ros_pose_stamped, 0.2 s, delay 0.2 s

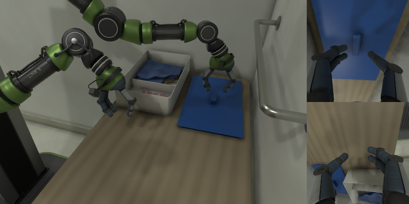R 482 64 131, 17 1 -99, -98 5 -17, 46, tips 0 -32 145, 12 31 147, -12 31 146. L 750 395 78, 0 0 -100, 100 4 0, 49, tips 0 33 145, 12 -33 147, -12 -33 147. Base. Camera 774 -431 574, -28 76 -58, 94 34 -1
right_pose: {position: {x: 0.4816, y: 0.0643, z: 0.1314}, orientation: {x: -0.686, y: 0.722, z: -0.056, w: 0.064}}
right_gripper: {position: 0.0462}
right_thumb: {thumb_x: 0.0000, thumb_y: -0.0320, thumb_z: 0.1452}
right_index: {index_x: 0.0115, index_y: 0.0311, index_z: 0.1466}
right_middle: {middle_x: -0.0115, middle_y: 0.0314, middle_z: 0.1463}
left_pose: {position: {x: 0.7499, y: 0.3945, z: 0.0784}, orientation: {x: 0.695, y: 0.719, z: 0.001, w: 0.000}}
left_gripper: {position: 0.0487}
left_thumb: {thumb_x: 0.0000, thumb_y: 0.0332, thumb_z: 0.1454}
left_index: {index_x: 0.0115, index_y: -0.0325, index_z: 0.1466}
left_middle: {middle_x: -0.0115, middle_y: -0.0326, middle_z: 0.1466}
base: {forward: 0.0000, left: 0.0000, turn_left: 0.000}

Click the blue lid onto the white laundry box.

right_pose: {position: {x: 0.4816, y: 0.0643, z: 0.1312}, orientation: {x: -0.686, y: 0.722, z: -0.056, w: 0.064}}
right_gripper: {position: 0.0465}
right_thumb: {thumb_x: 0.0000, thumb_y: -0.0318, thumb_z: 0.1452}
right_index: {index_x: 0.0115, index_y: 0.0312, index_z: 0.1465}
right_middle: {middle_x: -0.0115, middle_y: 0.0315, middle_z: 0.1463}
left_pose: {position: {x: 0.7440, y: 0.3974, z: 0.0523}, orientation: {x: 0.691, y: 0.722, z: 0.000, w: 0.000}}
left_gripper: {position: 0.0339}
left_thumb: {thumb_x: 0.0000, thumb_y: 0.0218, thumb_z: 0.1434}
left_index: {index_x: 0.0115, index_y: -0.0232, index_z: 0.1456}
left_middle: {middle_x: -0.0115, middle_y: -0.0233, middle_z: 0.1456}
base: {forward: 0.0000, left: -0.0002, turn_left: 0.000}
